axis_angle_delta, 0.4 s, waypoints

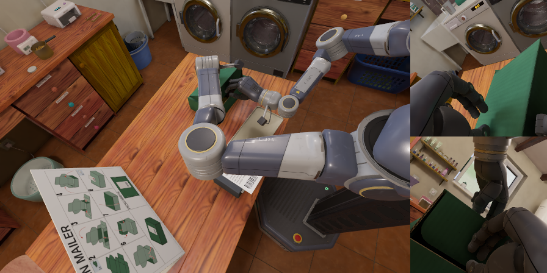R 534 22 927, 78 7 -62, 62 6 79, 7, tips 15 35 124, 23 59 125, 6 55 123, -10 40 66, -21 39 59. L 624 27 961, 13 -13 -98, -69 70 -18, 14, tips 14 -34 124, 23 -63 125, 7 -64 125, -10 -40 66, -22 -39 60. Base. Camera 200 472 1550, 39 -31 -87, -75 -65 -10

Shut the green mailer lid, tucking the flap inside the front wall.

right position: -1.3 -0.2 0.4; rotation: 0.49 -0.46 -0.75 0.2; gripper: 1.1; thumb: 0.0 0.0 0.0; index: 0.0 0.2 0.1; middle: 0.1 0.7 0.3; ring: 0.0 0.0 0.0; little: -0.1 0.0 -0.1
left position: -2.1 -0.2 -1.6; rotation: 0.37 0.93 -0.03 0.5; gripper: 2.6; thumb: 0.6 1.2 0.2; index: 0.0 0.0 0.0; ring: 0.0 0.0 -0.1; little: 0.0 0.0 0.0
base: 0.0 0.0 0.0
